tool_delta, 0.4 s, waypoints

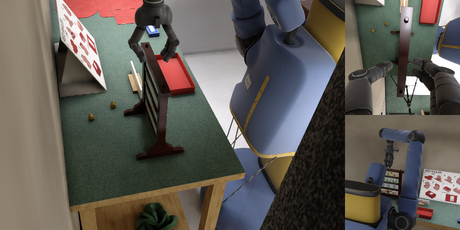R -19 663 1015, 3 100 2, 96 -4 28, 50, tips 0 -37 177, 15 35 179, -15 36 178. Base. Camera 1010, 4 67 74, 100 -6 0

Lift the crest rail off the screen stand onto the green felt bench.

R498504512499499500500t500500500i500500500m500500500
